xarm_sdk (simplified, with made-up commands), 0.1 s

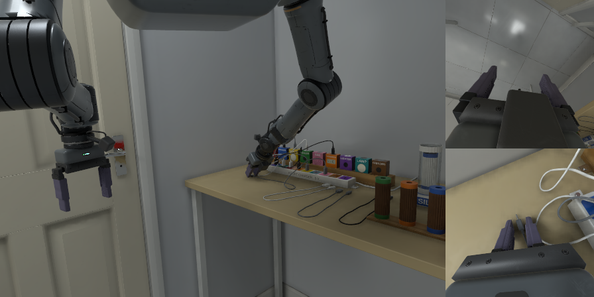R 559 -398 19, 68 6 -73, 8 -100 -1, 27. L 160 241 143, 0 0 -100, 50 -87 0, 94. Base. Camera -629 213 375, 91 -37 -18, -39 -92 -6
right.set_servo_cartesian([558.6, -398.1, 19.0, -179.5, -43.0, 4.1])
right.set_gripper_position(241)
left.set_servo_cartesian([160.2, 241.1, 142.7, 180.0, 0.3, 30.0])
left.set_gripper_position(850)
base.move(0.0, 0.0, 0.0)

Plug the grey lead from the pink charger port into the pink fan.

right.set_servo_cartesian([558.5, -398.2, 19.0, -179.5, -43.0, 4.1])
right.set_gripper_position(0)
base.move(0.2, 0.0, 0.0)
